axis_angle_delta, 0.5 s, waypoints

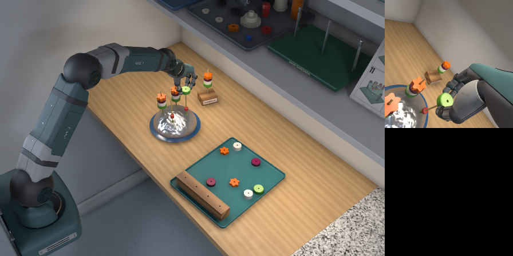R 705 221 198, 2 1 -100, 95 30 2, 27, tips 15 25 124, 21 66 125, 4 68 125. Camera -37 -920 1316, 40 59 -70, 82 -57 -1

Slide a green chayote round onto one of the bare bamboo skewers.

position: 0.1 0.1 -6.3; rotation: -0.82 -0.11 -0.57 0.1; gripper: 1.2; thumb: 0.0 0.5 -0.1; index: 0.0 -0.3 0.0; middle: 0.0 -0.2 -0.1
